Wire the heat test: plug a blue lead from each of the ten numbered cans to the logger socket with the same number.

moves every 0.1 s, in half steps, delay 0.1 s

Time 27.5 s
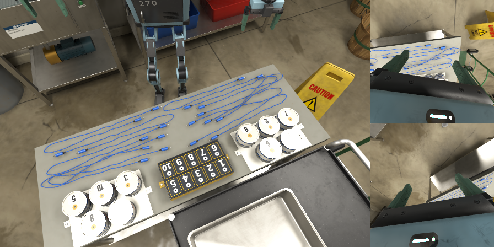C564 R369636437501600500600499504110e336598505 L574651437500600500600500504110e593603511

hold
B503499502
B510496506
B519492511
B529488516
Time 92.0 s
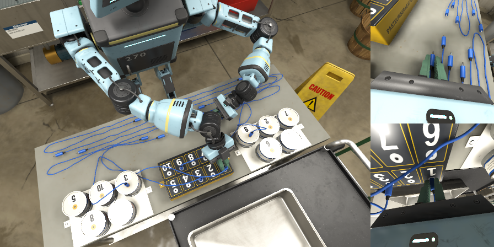C564 R539702303532582453582500557013e448651353 L524715361427557462454500589012e589670454

R499500498 L510470494500502496500
L512454493497508490500
R498494504 L515440491493514481500
R495480508e489480490 L517432490492520472500
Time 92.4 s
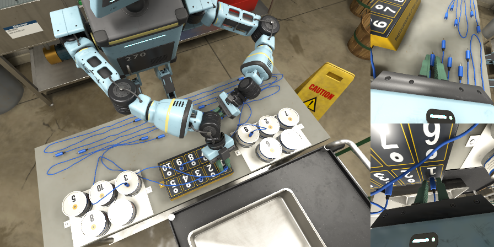C564 R539701303532582453582500557022e448651353 L527706360430562464459506591012e590666452

R489464513 L517428490492524467500e504456467
R485452518500502500500 L517430490491526466500e502454464
R482440520506506499500 L518430487489526467500
R477434523514510496500 L524432485489526467500
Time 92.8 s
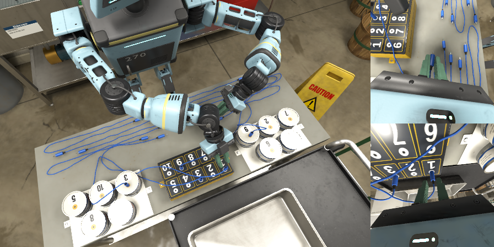C564 R536691307532583454584498555022e443644349 L531690358442576471480521596012e591656445

R465438524526520493500 L532438480491524466500
R454454528538530489500 L541450475491524466500
R443480533544536487500 L550466467491526466500
R435502535546538486500e435506462 L557480463489526467500
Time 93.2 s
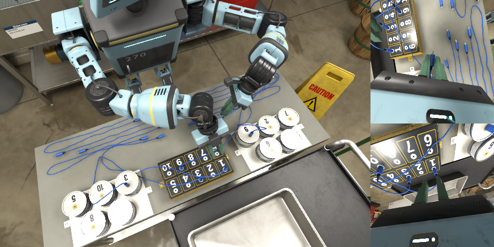C564 R526681313531590470592480534022e434639343 L540679352458587475506530595012e589649436

R433516536546538486500 L562488463489524467500
R433518536547536488500 L563490464490524464500
R433520536548536487500 L562492463490524464500
R433520536547538485500 L562490460489524467500
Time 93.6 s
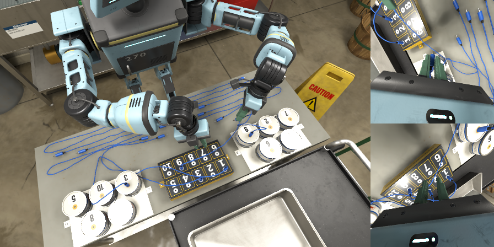C564 R512684321535593493594465497022e417645335 L554676344477594474532533589012e586645430

R433522536547538485500 L563490462489524467500
R433522536548536487500e407542486 L563490464490526464500e492478484
R431522537548536487500 L563492464490526464500
R432522539547538488500 L562490463489524467500
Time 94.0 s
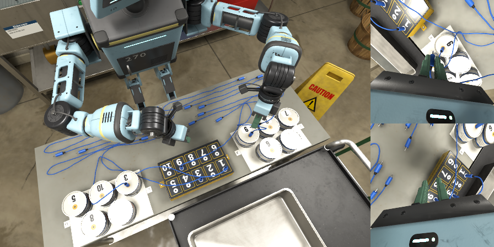C564 R497689330546588514583463458022e397655332 L568674336496595469556528578012e584641426

R434520538546538486500 L563490462489524467500
R436522537547536485500 L562496463488524465500
R435524535547536485500 L556512466488526465500
R438530533546536486500 L550530470491526466500
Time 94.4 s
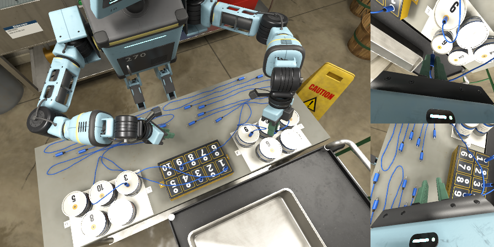C564 R482693338561574528563476426022e374666336 L581674327513591460576517563012e583641424

R451546527544536487500 L537550480491524466500
R468558520542532488500e431542540 L522560489490522468500e512522521
R481556511532524490500e456532531 L510558494492516479500
R490548506520516495500 L507544496494510487500
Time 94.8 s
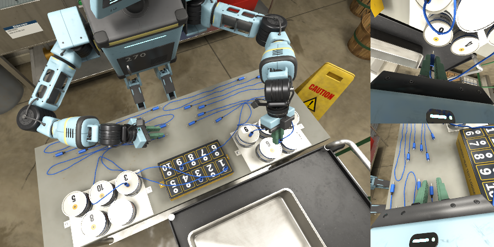C564 R474704343574559532542497409022e359674344 L587685324526584452587502550012e585646427

R495534503 L503532498
R498522501 L502520499
L500508500500500500500
hold
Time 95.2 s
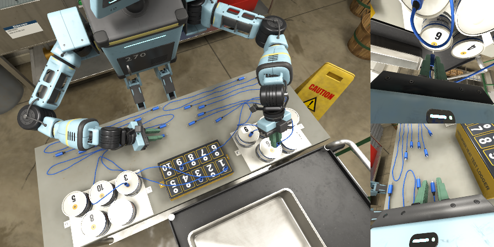C564 R473709343575558532539500408022e357677346 L587690324527582450588500548012e585648427

hold
R501516506 L502512496
R502532511500502500500 L503522493
R502534508 L502524496
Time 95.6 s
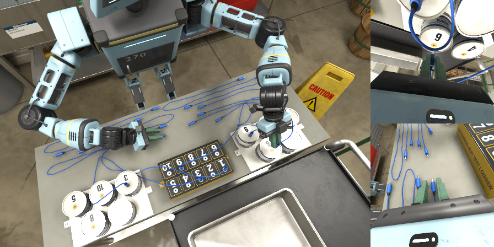C564 R473712344575558531538500408022e357679347 L588693323527583450588500548012e585649427

R501526502 L500518500
R500522500 L500516500
R500518500 L500514500
R500512500 L500512500
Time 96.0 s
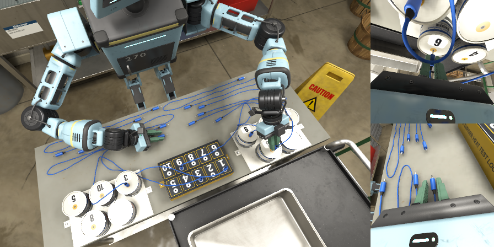C564 R474717345576558531538500407022e358681348 L588696323527582450588500548012e584651427

R500506500500500500478 L500512500
R500508500 L500514500
L500516500
hold
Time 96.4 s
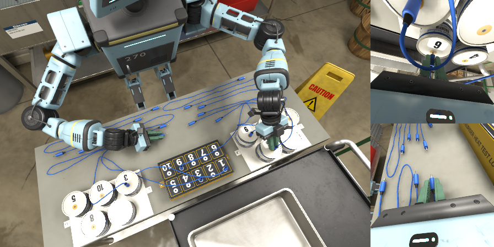C564 R473717345576557531538500408012e358681348 L588698323528582449588500548012e585652427

hold
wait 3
L500516500
L501524502
L501530502
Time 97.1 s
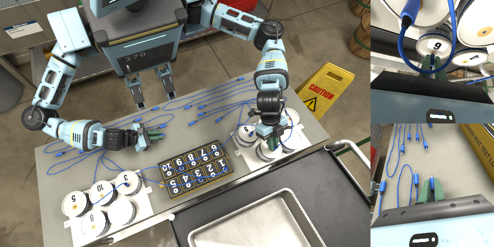C564 R473717345576557531538500408012e358681348 L588698323528582449588500548012e585652427

L503534501
L504536502
L504536502
hold
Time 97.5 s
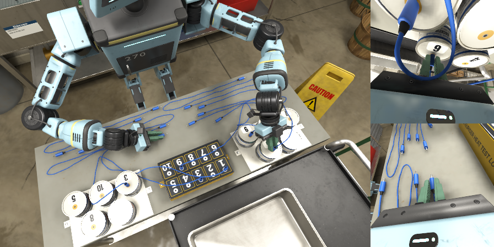C564 R473717345576557531538500408012e358681348 L588700323528581448588501548012e585653427

hold
L503524501
L503516501
L502506499
L500498500
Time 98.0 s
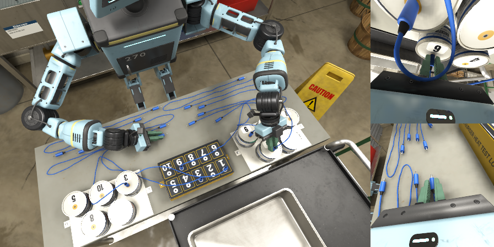C564 R473717345576557531538500408012e358681348 L588700323527582449588500548012e585653427

L499496498
hold
hold
R499498494 L500498500500500500510
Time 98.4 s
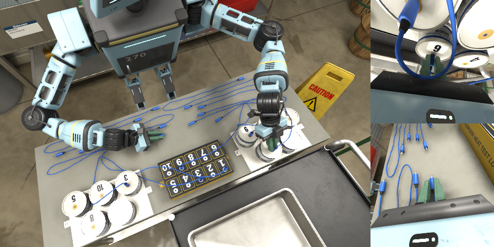C564 R474717345576557531538500408012e358681348 L588700323527582450588500548012e584653426

R498488492
R497464488497498502500 L500502500
R493446485492496507500
R491432482485492514500 L499496503
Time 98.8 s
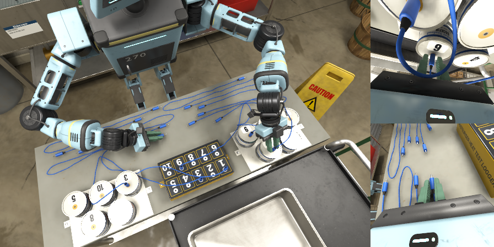C564 R473710342574560530539498408012e358677346 L588699323527582450588500548022e584653426

R492424479479488520500 L498484508
R491418477479486522500e529434466 L494470513e506480510
R490420476477486523500e532430469 L490460518501500502500
R490424471474486523500 L485450521501496506500
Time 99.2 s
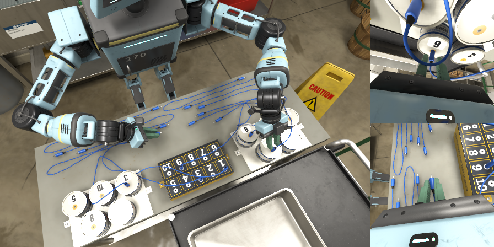C564 R471693337560575526549490413012e363664339 L586693325527582450588500548022e586649429

R487428463474486523500 L483444522504490514500
R481446449477486523500 L475448524508480525500
R475464436477486523500 L467458530511472538500
R471480426476486522500 L457478533513468544500
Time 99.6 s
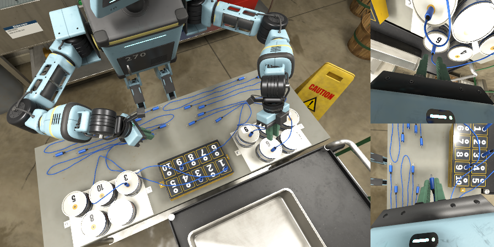C564 R467681328546587518559485421012e369654336 L582683330520588456581510558022e586646429

R472486423474486523500 L451498539514466546500
R472490423475486524500 L448510541514466546500
R472490423474486523500 L449514540511466545500e508508516
R472490423476486522500 L449518540511466545500e510510524
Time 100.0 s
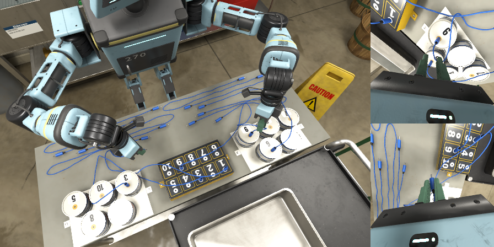C564 R460678309527596502572482433012e376646334 L570683340495595468553529580022e587646432

R472490423476486522500 L448518541514466546500e510516524
R472488423474486523500 L449518540514466546500e510520529
R472490423474486523500 L449516540512466547500e512520535
R474488422474486523500 L449516540512468547500
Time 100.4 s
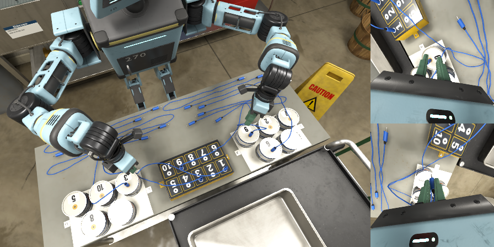C564 R454675292511598486582483445012e381640333 L558686349470591473519534592022e589650439

R472492423477486523500 L449518540514468546500
R471490422474486523500e519478500 L449516540513466544500
R471494422474486523500e517480501 L449518540511466545500
R474510427474486523500 L453526538512466547500
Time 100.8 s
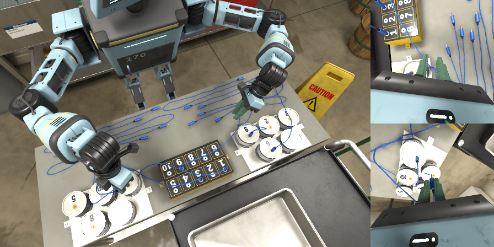C564 R447673274496595468590489457012e386636333 L547690358448580470484525595022e592655449

R479532435475486520500 L457536533512468547500
R485558455476486522500 L468550524513468544500
R491568473477488521500 L480556517510470540500
R496566486482490513500 L488550512507478531500
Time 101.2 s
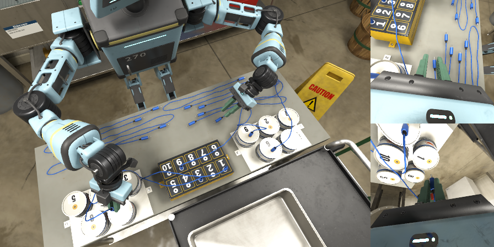C564 R444684264485586451595498468012e387641332 L540700363432563462455506589022e592660460

R498552492488494507500 L494540506504486519500
R498536497 L497528502502494508500
R501522497498500501500 L498518501
R501510497 L498508501500500500500
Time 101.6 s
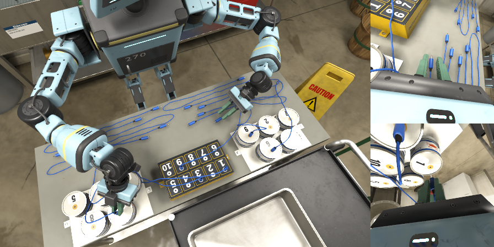C564 R443692263483582445595500470012e386645332 L539707364429557458449500586022e592663462

hold
hold
hold
R499510498e502496499 L495516499500492500500
R497520495 L489530497500484500500
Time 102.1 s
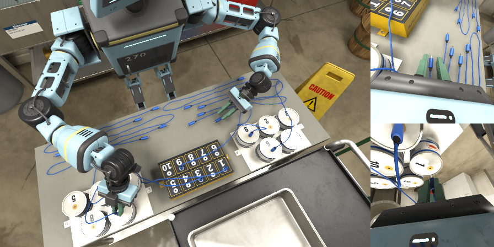C564 R443693263483582445596500470012e387645332 L539707364430557458448500586022e592664462

R498520497 L493532500500486500500
R499518498 L497528499
R500516500 L500524500
R500514500 L500518500
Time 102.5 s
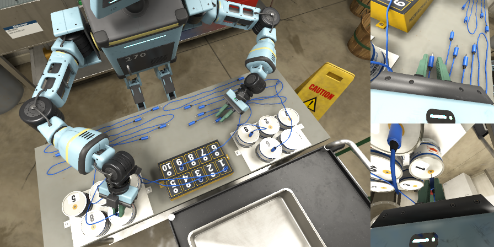C564 R443697262483582445595500470012e387647332 L537714364433557453442500582022e591665463

R500512500 L500510500
R500512500 L500506500500500500479
R500512500
R500514500
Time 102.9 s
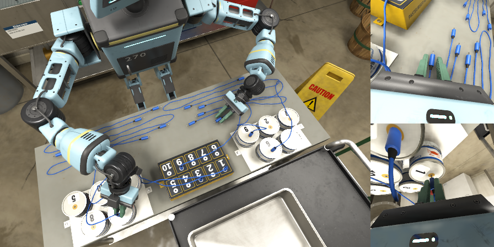C564 R443699262483582445595499470012e387647332 L537715364433557452442500581021e591666463

R500514500
hold
hold
R500508500503500501500
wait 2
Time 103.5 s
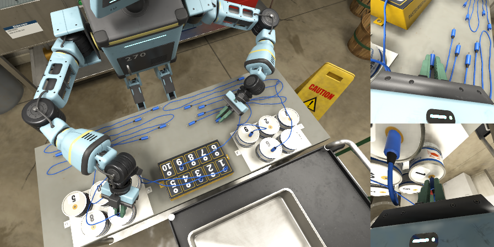C564 R443700262483582445595500470012e387648332 L537715364433557452442500581011e591666463

R500516500
R500522500
R498528501
R498532501
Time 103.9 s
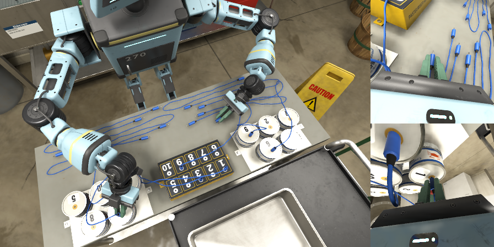C564 R443701262483581444595499470012e387649332 L537715364433557452442500581011e591666463

R497532502
R497530502
hold
R497528502
R498522501
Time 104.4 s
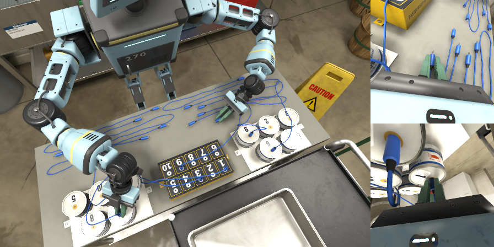C564 R443702262483581443596499470012e387649332 L537715364433557452442501581011e591666463

R498514501
R500506500
R500498500
R500496500
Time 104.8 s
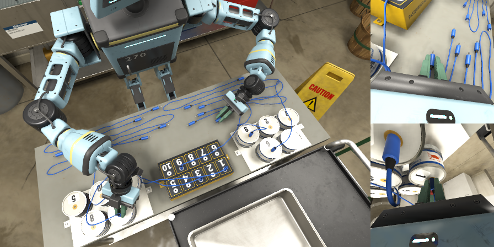C564 R443702262483582445595500470012e387649332 L537715364433557452442500581011e591666463

hold
hold
R500496500500500500510 L499500498
R500498500 L500490496
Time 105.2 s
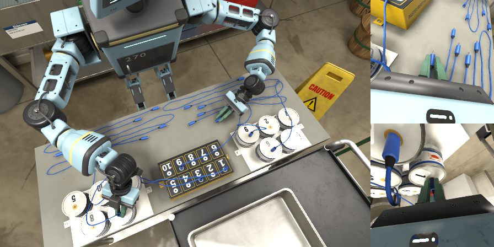C564 R443702262483582446596500470014e387649332 L537715364433557452442500581011e591666463

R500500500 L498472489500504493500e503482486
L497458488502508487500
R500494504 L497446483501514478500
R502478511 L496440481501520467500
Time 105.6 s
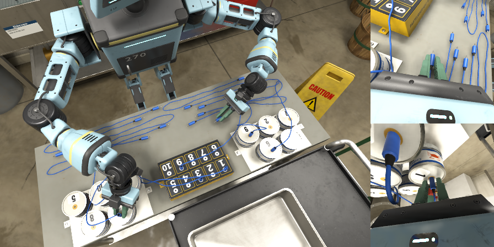C564 R443701262483582446596500470022e387649332 L537707361436564457447505585011e592662459

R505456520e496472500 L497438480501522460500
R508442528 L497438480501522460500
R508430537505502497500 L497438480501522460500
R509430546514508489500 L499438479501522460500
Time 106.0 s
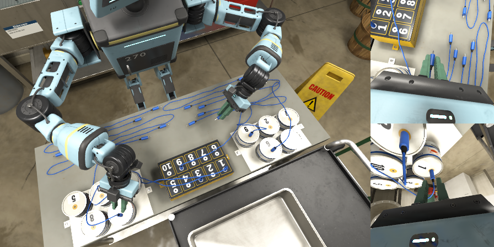C564 R445689268484583447595499470022e385642333 L536693357452581467466518592012e591654447

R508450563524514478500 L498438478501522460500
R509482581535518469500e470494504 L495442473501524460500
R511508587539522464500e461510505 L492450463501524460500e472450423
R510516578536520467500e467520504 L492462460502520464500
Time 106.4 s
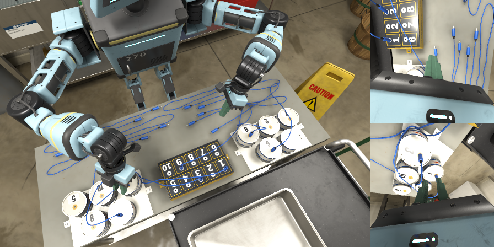C564 R447682284497595469589488456022e379641333 L535680351474593474490524596000e587644431

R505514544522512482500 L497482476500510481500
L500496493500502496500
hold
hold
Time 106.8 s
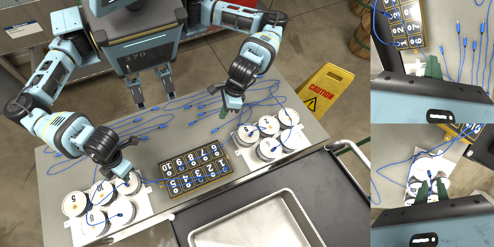C564 R448684290504597478585486450022e377643334 L535678348481595475496525597000e584641426

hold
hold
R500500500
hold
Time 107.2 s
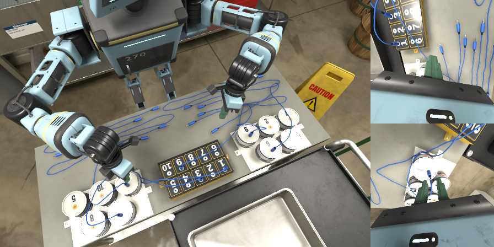C564 R448684290503597478585486450022e377643334 L535678348481595475496525597000e584641427

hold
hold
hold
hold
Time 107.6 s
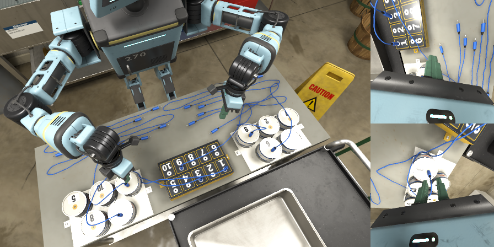C564 R448684290503597478585486450022e377643334 L535678348481595475496525597000e584641427

R505512544519510481500 L500506500499496505527
R510522585539522464500 L498514501499490514500
R510526597543524460500 L495526503498480527500
R513524595543524460500 L493538504495470538500
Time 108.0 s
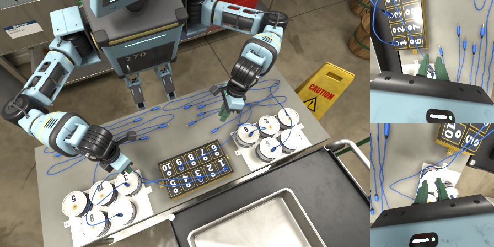C564 R449688304522597498575481436022e368649336 L535681348473592472485525596027e586645430

R513524595544524461500e438542526 L496548505494466544500
R512524593543524462500e433536532 L496554505495466545500
R512524593543522462500 L494556506496466547500
R513528590543522460500 L495556503496466547500
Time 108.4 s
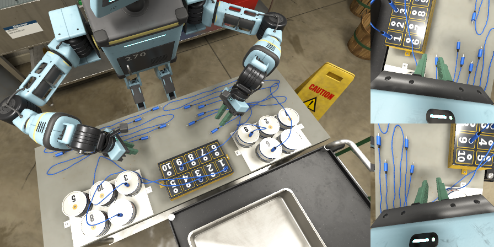C564 R452693325550584521557486419022e354658342 L533692349452578459454517587027e590655442

R512540582542522461500 L497554502495466545500
R509552569539522464500 L498554504495468543500
R506554545531516474500 L499544503495476531500
R504550521518508484500 L498534501497484518500
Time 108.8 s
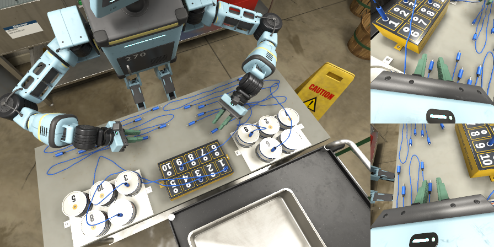C564 R454701338571563530542497409022e345666350 L533703350443562446433503574027e591662451

R502538508509504492500 L499524498498492508500
R500526504 L499516498e500500500
R499512503 L500506500
hold
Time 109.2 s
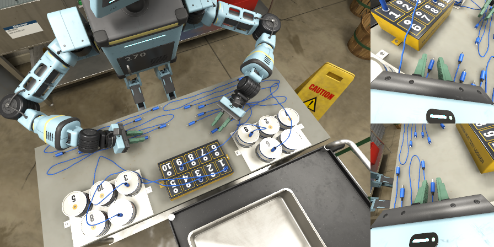C564 R454709340576557532539500408022e342671353 L533707349442557442429500571027e591665453

hold
hold
R502506503500508500500
R503512505500516500500 L498502501
R502518508500518500500 L497516502
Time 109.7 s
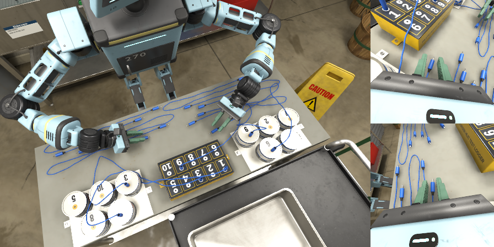C564 R455710341577557529535500406022e341670354 L533707349442557442429500571027e591665453

R502522508500516500500 L495530503
R502526503500510500500 L497532502
R501526502 L500528500
R501522502 L500524500
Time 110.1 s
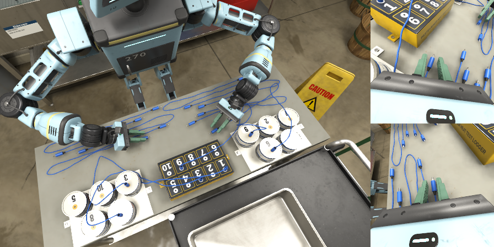C564 R455714342579557521526500403022e340672356 L532713350442557442429500571027e590667453

R500516500 L500516500
R499510498 L500510500
R500506500 L500506500
hold
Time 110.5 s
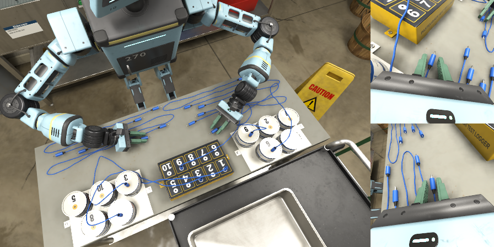C564 R455717342579557521526500403022e340673356 L532715350442557442429501571027e590668453

hold
hold
R500506500498500501478 L500506500502502499473
hold
hold
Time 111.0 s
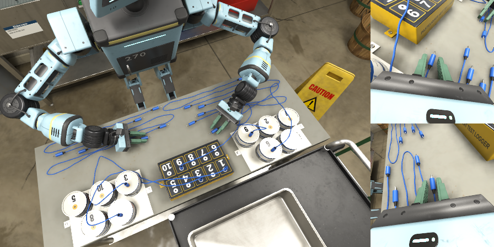C564 R455717343579557521526500403013e340673356 L532715350441557442430500571014e590669453

hold
hold
hold
R499496494 L501500495
R497482490499500503500e500486496 L502490492
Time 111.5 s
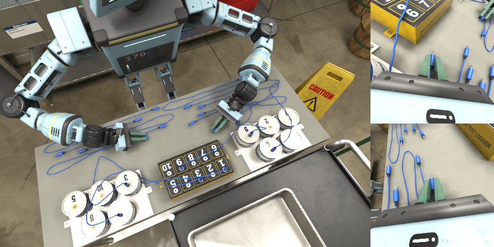C564 R455717342579557521526500403012e340672356 L532715350442557443430500571011e590669453

R493456485496496505500e499472491 L500472488500502493500
R491432482489490509500e501464486 L499454487502508485500
R487414478476484519500 L500444484506518471500
R484406474468478529500 L500438481507526458500
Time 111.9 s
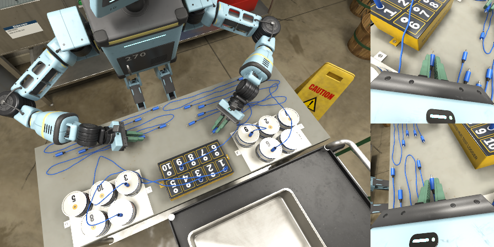C564 R453703338573565521533493406012e341665353 L532707347445566448436507576011e590664447

R484404470463474532500 L499434479507528454500
R480410463461472533500 L499436479508528451500e485444429
R471428445462470534500 L499436479508530448500e478436422
R463448427462470534500 L499434479508530448500e472436423
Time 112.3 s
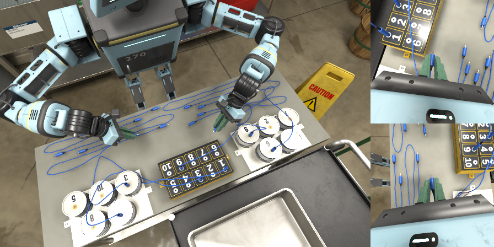C564 R448684329551585512556478420012e349654345 L532692343464585462460522589011e587652432

R456466417463472532500 L498438478509530450500e465438427
R453474411461472533500 L499436475508530451500
R452482412461472533500 L498446466508530451500
R453484411461472533500 L497454457508528448500
